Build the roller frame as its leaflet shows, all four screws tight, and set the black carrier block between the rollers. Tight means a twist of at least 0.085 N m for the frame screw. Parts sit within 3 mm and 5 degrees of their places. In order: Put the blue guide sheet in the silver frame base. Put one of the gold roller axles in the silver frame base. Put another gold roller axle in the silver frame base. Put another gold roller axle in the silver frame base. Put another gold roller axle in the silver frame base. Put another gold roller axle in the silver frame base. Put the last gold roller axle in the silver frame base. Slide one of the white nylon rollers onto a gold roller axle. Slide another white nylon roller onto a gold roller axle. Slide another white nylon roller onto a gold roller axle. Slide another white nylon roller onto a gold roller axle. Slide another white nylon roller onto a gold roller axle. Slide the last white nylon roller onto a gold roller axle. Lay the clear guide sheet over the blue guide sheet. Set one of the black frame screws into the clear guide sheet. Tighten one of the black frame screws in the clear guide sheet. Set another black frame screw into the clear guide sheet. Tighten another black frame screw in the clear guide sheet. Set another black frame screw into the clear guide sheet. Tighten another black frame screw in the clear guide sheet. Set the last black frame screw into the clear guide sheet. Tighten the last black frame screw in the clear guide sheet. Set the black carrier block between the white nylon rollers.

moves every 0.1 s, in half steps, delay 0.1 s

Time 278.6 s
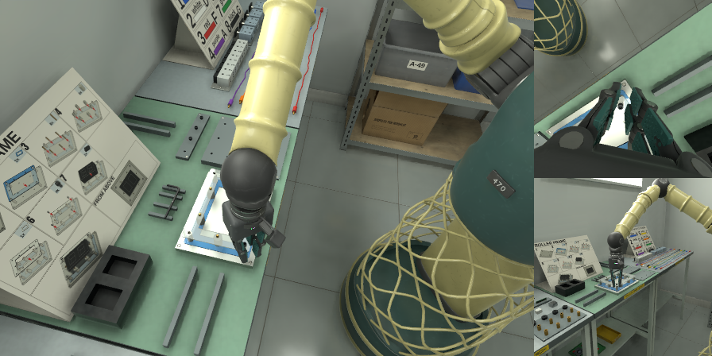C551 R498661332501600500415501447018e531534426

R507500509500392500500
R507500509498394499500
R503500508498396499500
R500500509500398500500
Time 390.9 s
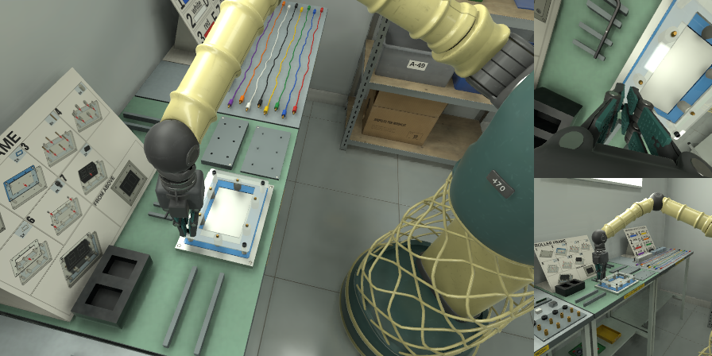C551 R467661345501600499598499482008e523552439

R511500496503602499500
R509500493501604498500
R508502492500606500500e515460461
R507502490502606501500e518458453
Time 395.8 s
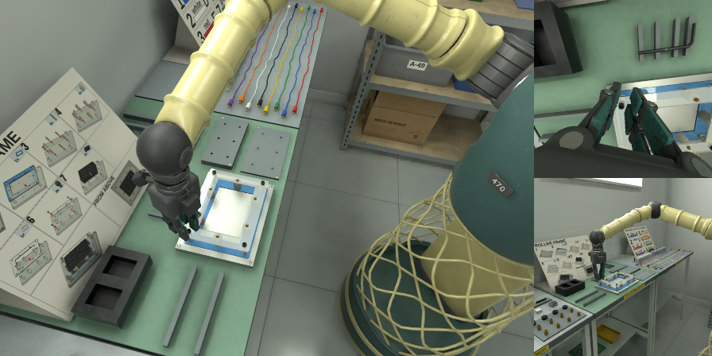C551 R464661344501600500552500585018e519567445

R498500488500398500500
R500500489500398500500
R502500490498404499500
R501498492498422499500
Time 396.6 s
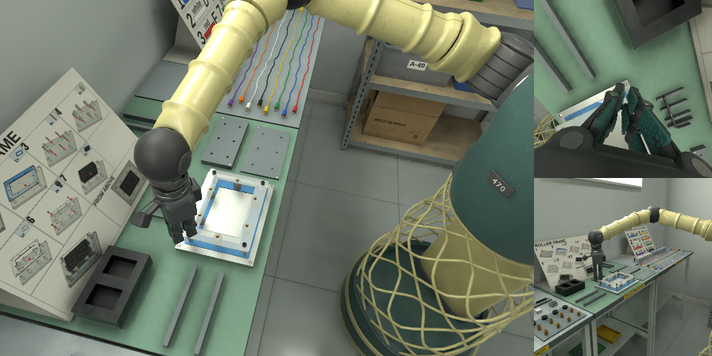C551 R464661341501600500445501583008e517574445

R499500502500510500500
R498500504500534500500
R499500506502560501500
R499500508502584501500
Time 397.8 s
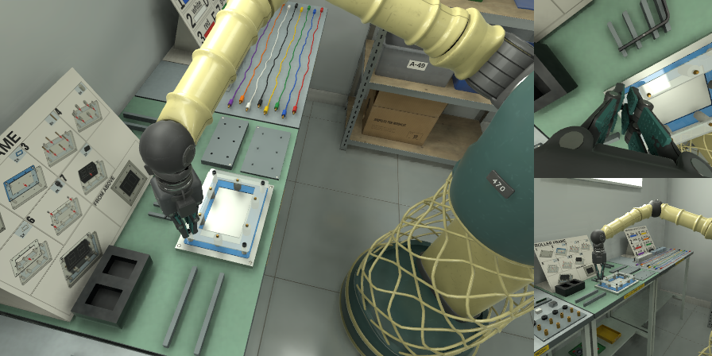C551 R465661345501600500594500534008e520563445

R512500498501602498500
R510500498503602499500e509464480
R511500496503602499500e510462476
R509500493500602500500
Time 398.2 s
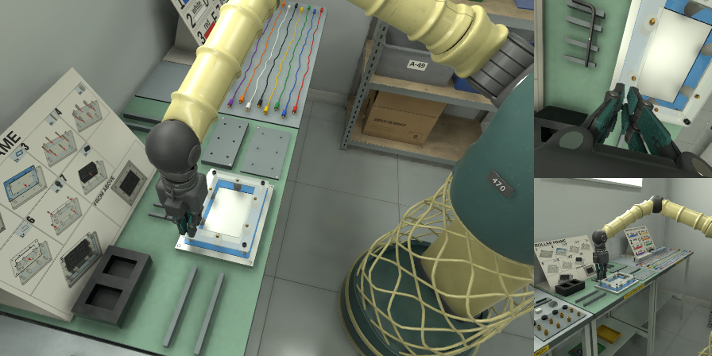C551 R468661345501600500590499457008e522556442

R508502491500602500500e514456467
R507502490500602500500e515452456
R505502489502604501500e514458458
R503502488503606499500e514464458
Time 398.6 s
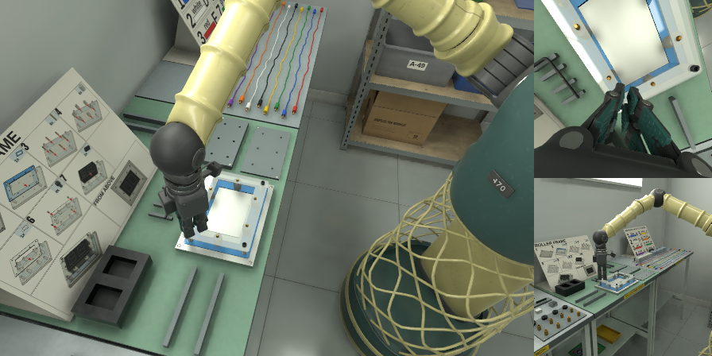C551 R469661344501600500542499409008e524549436

R501502487501608498500e515464454
R498502488500610500500
R496502489502612501500
R493502491502612501500
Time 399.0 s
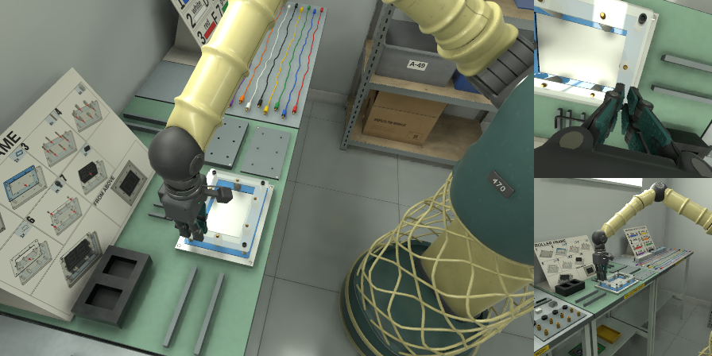C551 R469660341501600499451500413008e528539424

R492502492502612501500
R492502494502612501500
R493502497502594501500
R494502499503572499500
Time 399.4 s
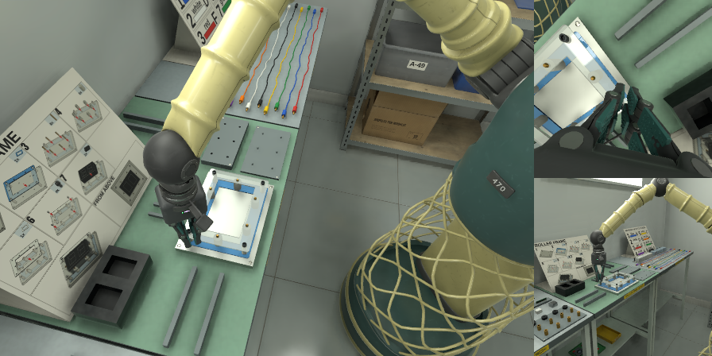C551 R467660339501600499403501475008e533532412

R497502501503542499500e504494480
R500502500502516501500
hold
hold
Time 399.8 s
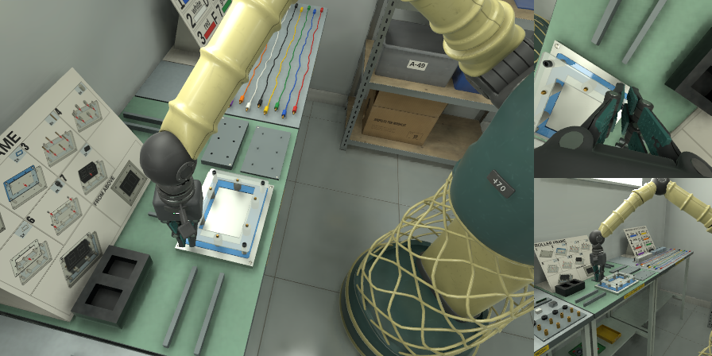C551 R466660339501600500400501495008e533531410

R500500500500500500500
hold
hold
hold
R500500500500500500500
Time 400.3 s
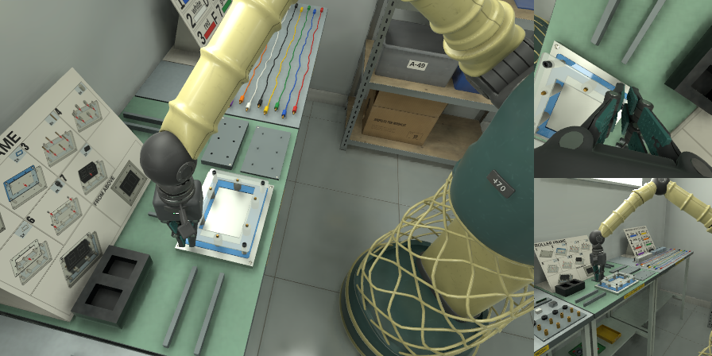C551 R466660339501600500400501496008e533531410

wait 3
R500500500500500500514
R500500500500500500510
hold
hold
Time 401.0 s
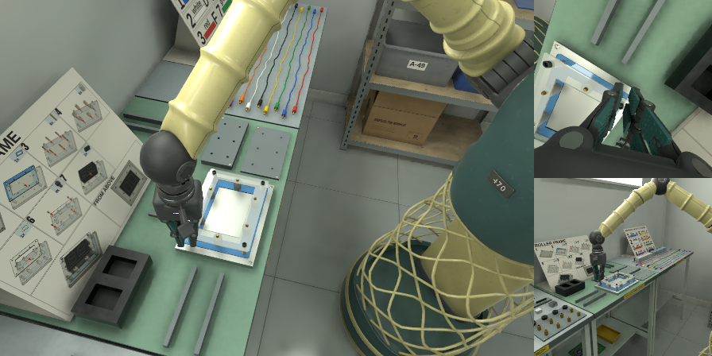C551 R466660339501600500400501496018e533531410

R501498498500496500500
R504498500500474500500
R506500501500446500500
R509502504500420500500
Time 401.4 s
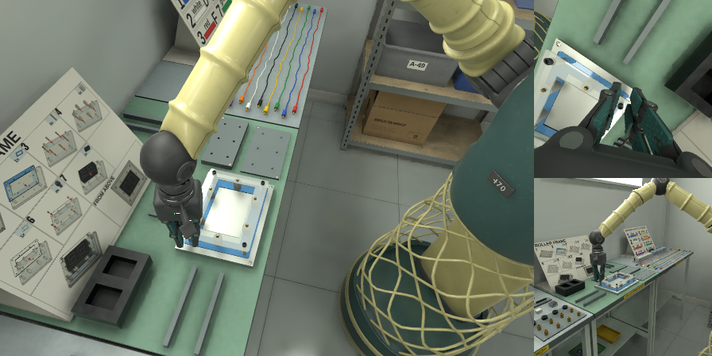C551 R467660339501600500401501487018e533532411

R511500505498398499500
R508498506498390499500
R507500509500388500500e482532551
R505502509500390500500e484532547
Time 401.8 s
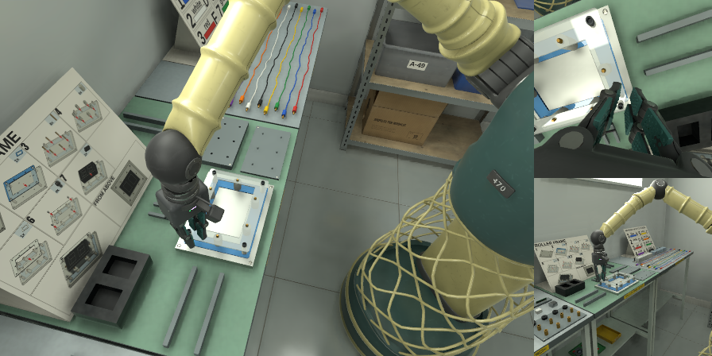C551 R469660340501600500434501425018e529538422

R503500508498392499500e485534550
R502500512498394499500
R499500513498394499500
R498500510498394499500
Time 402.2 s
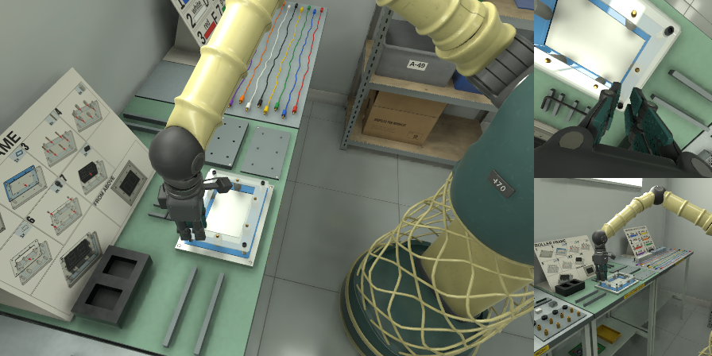C551 R469661343501600500522500403018e524548435

R495500507500398500500
R493500506500398500500
R491500505498398499500
R491502505498398499500
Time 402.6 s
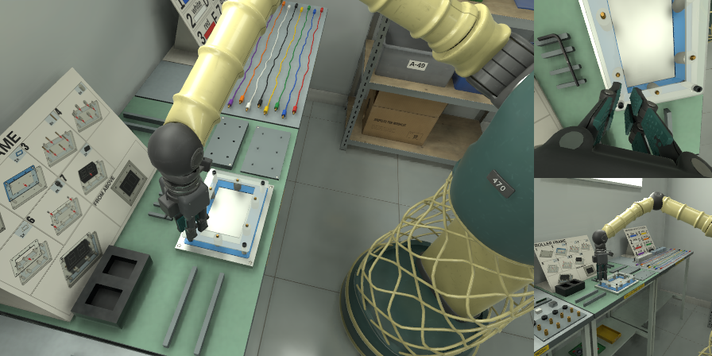C551 R468661345501600500585499448018e522556442

R490500502499398502500
R491500500500398500500
R491498496500398500500
R491500496500398500500
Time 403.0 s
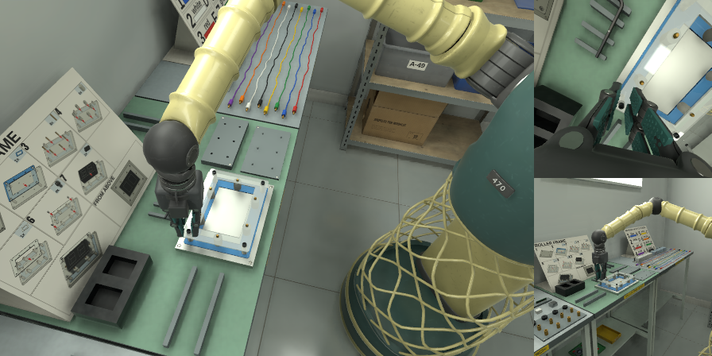C551 R466661345501600500599499514018e520561444

R492500494500398500500
R494502493498398499500
R495500491498398499500
R496500489500398500500
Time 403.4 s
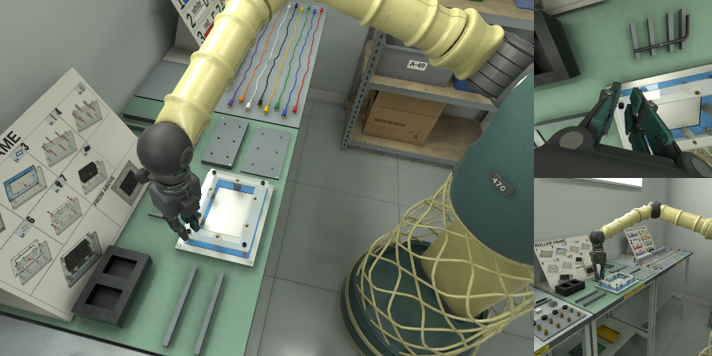C551 R464661344501600500552499586018e518569445

R498500488499400502500
R500500489499398502500
R502500490500404500500
R504500491500420500500
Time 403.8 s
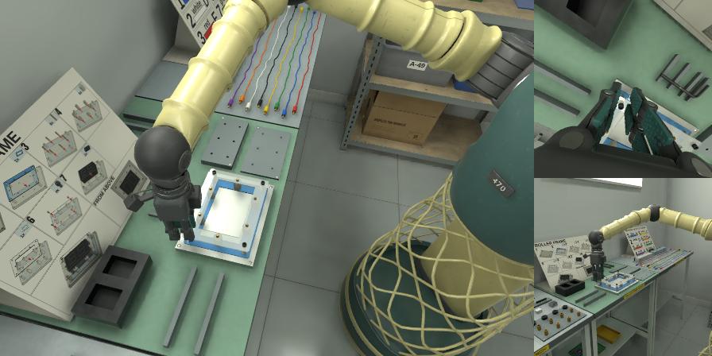C551 R463661342501600500476500597018e517573445

R503500493500444500482
R502498496500474500500
hold
R502500501500500500500
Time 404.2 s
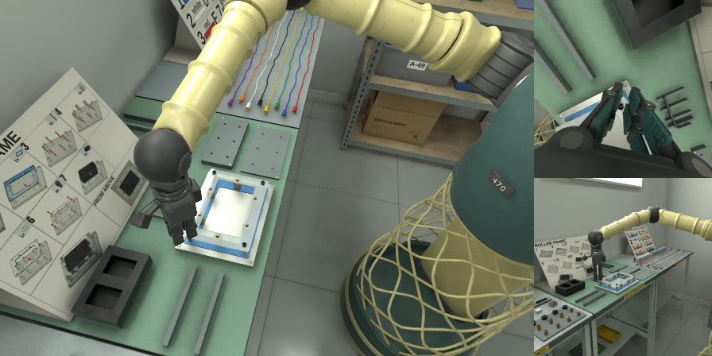C551 R464661340501600500445500584008e516574445

R502500501500510500500
R500500504500534500500
R499500506500560500500
R500500509500584500500
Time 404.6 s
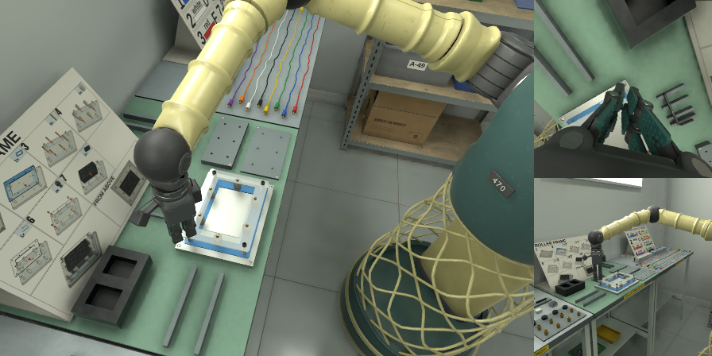C551 R464661341501600500455501589008e517574445

R500500509500598500500
R502500510503602499500
R505500509503602499500
R508500508501602498500e508470497
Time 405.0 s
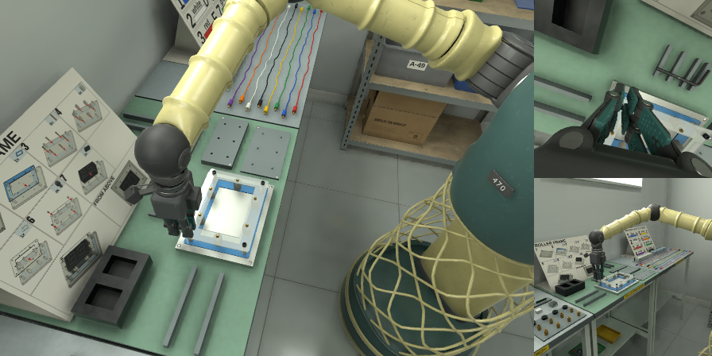C551 R463661343501600500533500594008e518569446

R508500506500602500500e509468495
R511500505502602501500e507474494
R512500503503602499500e508474492
R511500500501602498500
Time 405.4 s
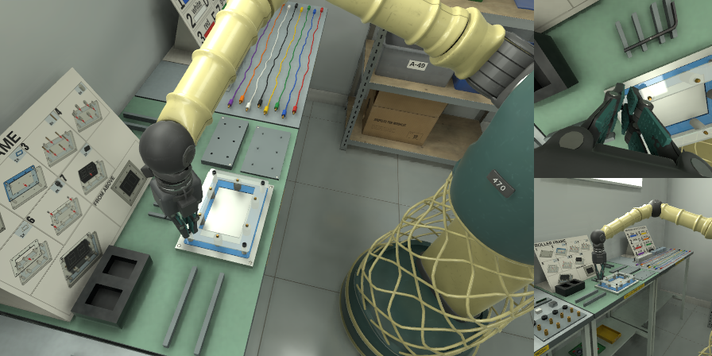C551 R465661345500600500590500543008e520562445

R512500498500604500500
R511500496500602500500
R509500493500602500500
R510500491500602500500
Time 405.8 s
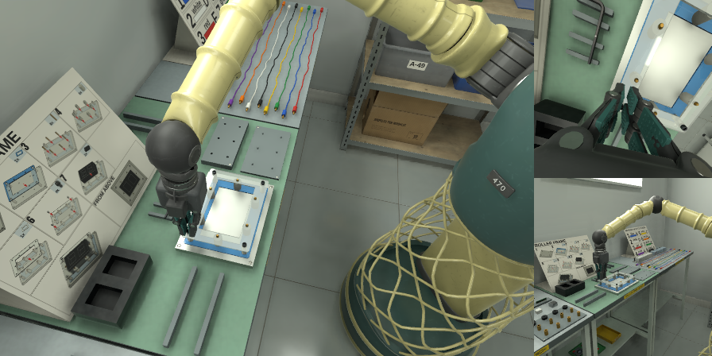C551 R468661345501600500594499466008e522556442

R507500490500602500500e513454464
R507500490500602500500e515450454
R504500486500604500500e515456456
R502500486500606500500
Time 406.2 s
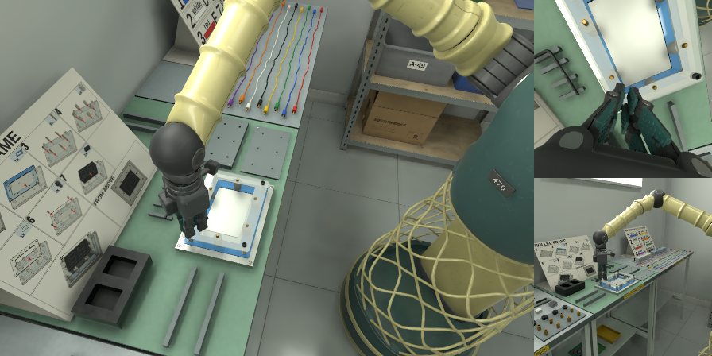C551 R469661344501600500552500414008e524549436

R499502487500608500500
R497502486502610501500
R495502487502612501500
R494502489502612501500e522462440
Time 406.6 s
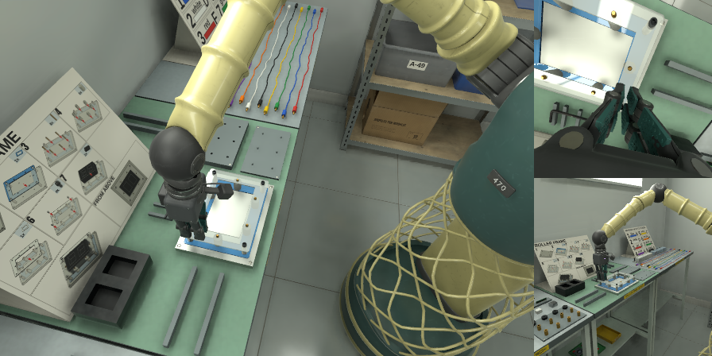C551 R469661341501600500461500408008e528539424

R491502492502612501500e523464436
R490502493502612501500
R491502496502594501500e514482458
R492502499502572501500e508492477
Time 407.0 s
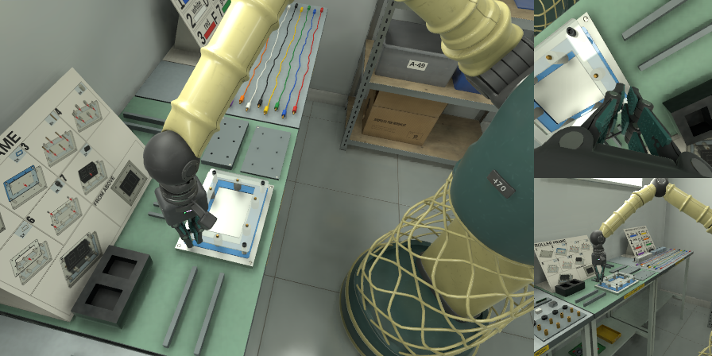C551 R468661339501600499408501460008e532533414

R496500500502542501500e501500492
R500500500502516501500
hold
hold
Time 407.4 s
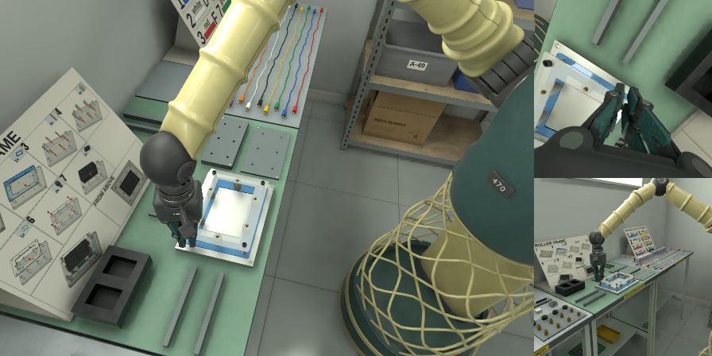C551 R466661339501600500400501495008e533533411

R502500501500498500514
R502500501500498500510
hold
hold
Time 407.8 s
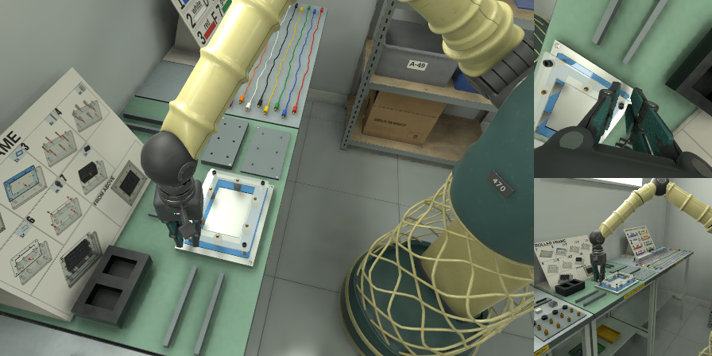C551 R467661339501600500400501494018e533532411

R501500498500490500500
R503498499500466500500
R506498502500438500500
R509498504498410499500
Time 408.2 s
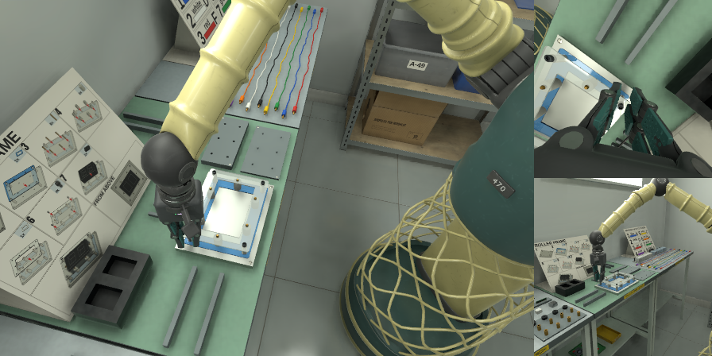C551 R467661339501600500402501482018e532533413

R511498505498394499500
R509500508498390499500
R505500509498390499500
R502500510498390499500e485532546
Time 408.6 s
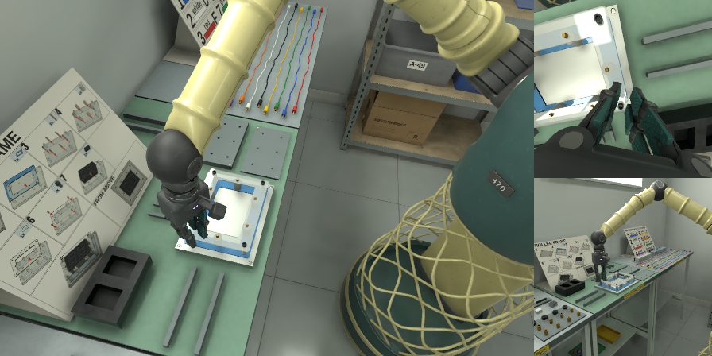C551 R469661340501600500441501419018e528540425

R502500510499392502500e487530540
R500500509499394502500e487534540
R500502511500394500500e488536538
R495500511498396499500
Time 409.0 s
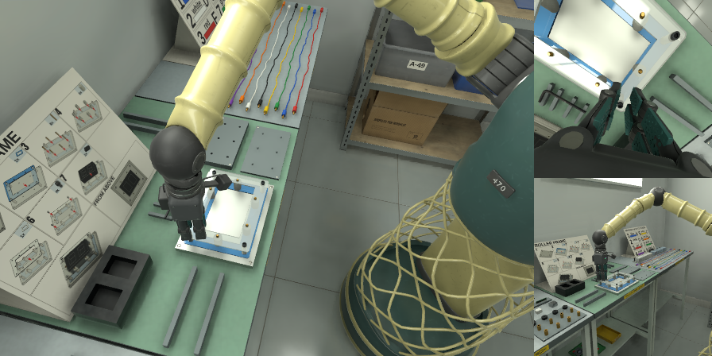C551 R469661343500600500520500402018e524548434

R494500508498398499500
R493500506500398500500
R492500503500398500500
R490500502500398500500
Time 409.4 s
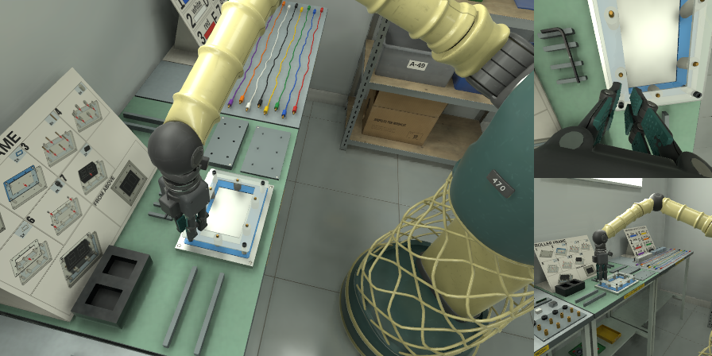C551 R468661345501600500584499446018e522556441

R491500500500398500500
R489500500498398499500
R490500498500398500500
R492500494500398500500
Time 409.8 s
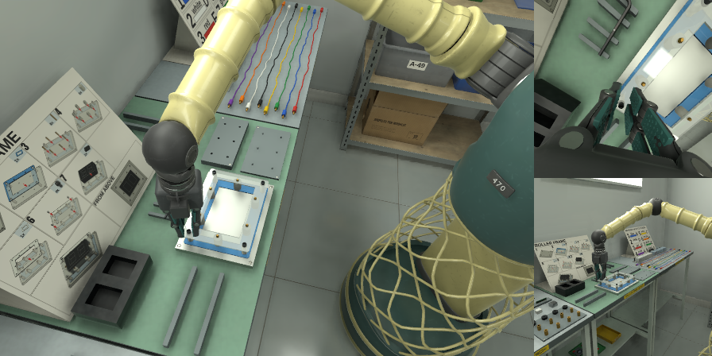C551 R465661345501600500595499531018e519564445

R495500491500398500500
R495500491497398501500
R495500491498398499500
R495500491500400500500
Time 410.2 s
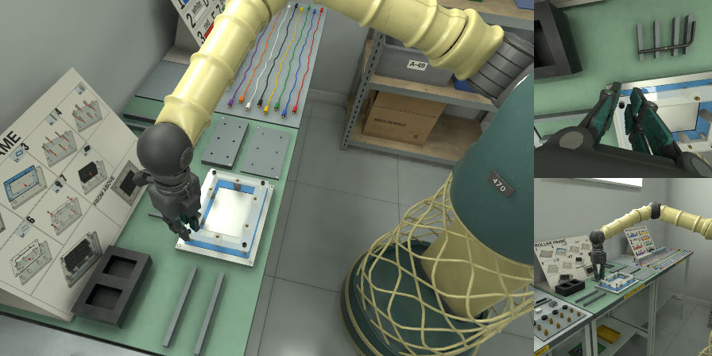C551 R464661343501600499545500589018e518570446

R498502488500398500500
R503500488500398500500
R504498491499410502500
R502500494499428502482
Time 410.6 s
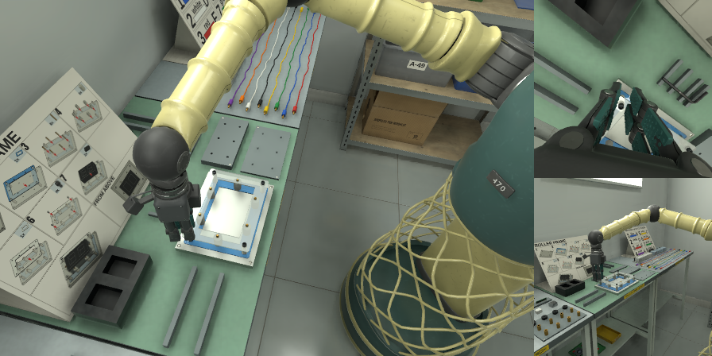C551 R464661341501600500478500598018e517573445

R502500494500456500500
R502500496500484500500
hold
hold
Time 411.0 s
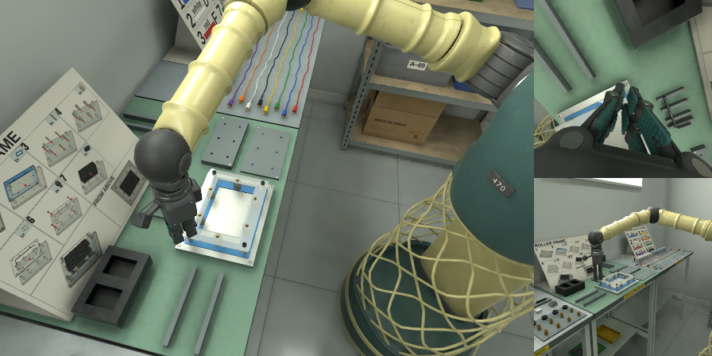C551 R464661341501600500445500584008e516575445

R499500502500518500500
R498500504500544500500
R499500506500572500500
R499500508500592500500
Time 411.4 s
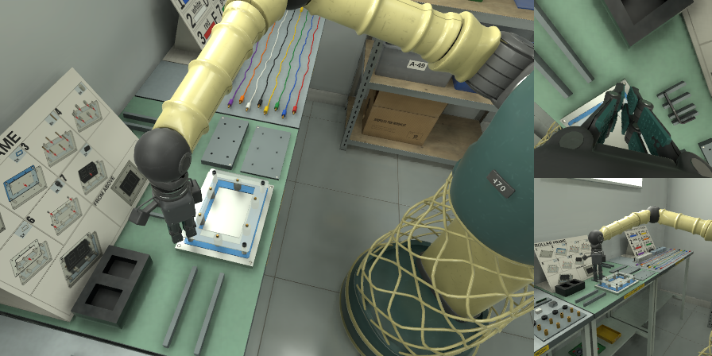C551 R464661341501600500466501594008e517573445

R500500509502600501500
R502500510503600499500
R505500509501602498500
R508500508500602500500
